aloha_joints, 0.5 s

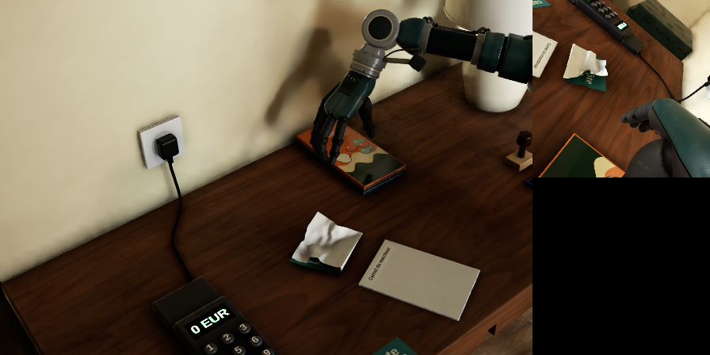R joints 88 57 -79 47 117 -80 -61, 623 -423 983, -4 5 -100, 65 76 1, 96, tips 15 -12 123, 21 104 125, 4 106 125, -12 106 121, -28 104 102. Torso joints 651. Camera 579 653 1758, 15 -77 -62, -99 -15 -6
[1.540, 0.991, -1.385, 0.814, 2.041, -1.392, -1.056, 1.00, 0.015, -0.012, 0.123, 0.021, 0.104, 0.125, 0.004, 0.106, 0.125, -0.012, 0.106, 0.121, -0.028, 0.104, 0.102, 0.651]

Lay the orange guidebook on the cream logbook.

[1.529, 0.990, -1.370, 0.732, 2.030, -1.392, -1.091, 1.00, 0.015, -0.027, 0.114, 0.021, 0.122, 0.115, 0.004, 0.120, 0.117, -0.012, 0.121, 0.113, -0.029, 0.117, 0.092, 0.651]
